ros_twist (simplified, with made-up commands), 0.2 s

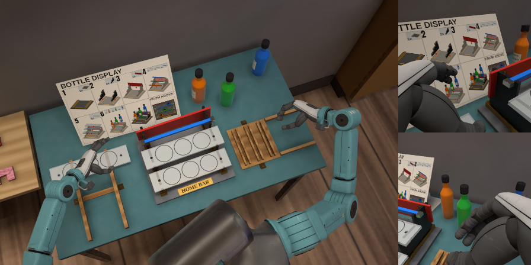R 424 -429 270, 1 64 -76, 100 -1 0, 21, tips 15 29 125, 21 64 125, 5 64 125. L 537 180 177, -7 -64 -76, -97 22 -9, 90, tips 19 -25 123, 24 -129 111, 4 -131 118. Base. Camera 32 51 1493, 35 -15 -93, -37 -93 1

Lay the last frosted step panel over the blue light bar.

right_twist: {linear: {x: 0.000, y: 0.000, z: 0.000}, angular: {x: 0.00, y: 0.00, z: 0.00}}
right_gripper: {position: 0.020}
right_thumb: {thumb_x: 0.000, thumb_y: 0.000, thumb_z: 0.000}
right_index: {index_x: 0.000, index_y: 0.000, index_z: 0.000}
right_middle: {middle_x: 0.000, middle_y: 0.000, middle_z: 0.000}
left_twist: {linear: {x: 0.050, y: 0.158, z: -0.091}, angular: {x: 0.01, y: 0.03, z: 0.03}}
left_gripper: {position: 0.091}
left_thumb: {thumb_x: 0.000, thumb_y: 0.007, thumb_z: 0.000}
left_index: {index_x: 0.000, index_y: 0.000, index_z: 0.000}
left_middle: {middle_x: 0.000, middle_y: 0.000, middle_z: 0.000}
cmd_vel: {linear: {x: 0.000, y: 0.000}, angular: {z: 0.00}}
